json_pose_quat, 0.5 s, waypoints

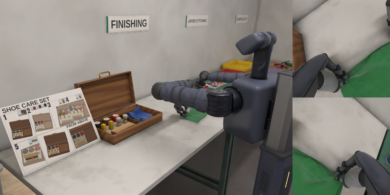R 631 -197 25, -34 -3 -94, 85 42 -32, 0, tips 16 42 125, 25 49 125, 7 50 125, -10 43 56, -22 42 50. L 541 -21 24, -26 -23 -94, -89 -32 33, 0, tips 15 -39 124, 24 -47 125, 6 -49 124, -10 -43 56, -22 -42 51. Base. Camera -630 1065 680, 79 -52 -33, -55 -84 3
{"right": {"position": [0.631, -0.197, 0.025], "rotation": [0.139, -0.529, -0.831, 0.107], "gripper": 0.000, "thumb": [0.016, 0.042, 0.125], "index": [0.025, 0.049, 0.125], "middle": [0.007, 0.050, 0.125], "ring": [-0.010, 0.043, 0.056], "little": [-0.022, 0.042, 0.050]}, "left": {"position": [0.541, -0.021, 0.024], "rotation": [0.172, 0.810, -0.558, -0.044], "gripper": 0.000, "thumb": [0.015, -0.039, 0.124], "index": [0.024, -0.047, 0.125], "middle": [0.006, -0.049, 0.124], "ring": [-0.010, -0.043, 0.056], "little": [-0.022, -0.042, 0.051]}, "base": [0.000, 0.000, 0.000]}

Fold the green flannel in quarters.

{"right": {"position": [0.632, -0.196, 0.051], "rotation": [0.130, -0.573, -0.804, 0.087], "thumb": [0.020, 0.080, 0.103], "index": [0.018, 0.031, 0.116], "middle": [0.004, 0.032, 0.114], "ring": [-0.011, 0.043, 0.056], "little": [-0.021, 0.041, 0.051]}, "left": {"position": [0.542, -0.020, 0.053], "rotation": [0.151, 0.816, -0.557, -0.034], "gripper": 0.001, "thumb": [0.020, -0.077, 0.103], "index": [0.017, -0.030, 0.116], "middle": [0.004, -0.033, 0.114], "little": [-0.021, -0.042, 0.051]}, "base": [0.000, 0.000, -0.001]}
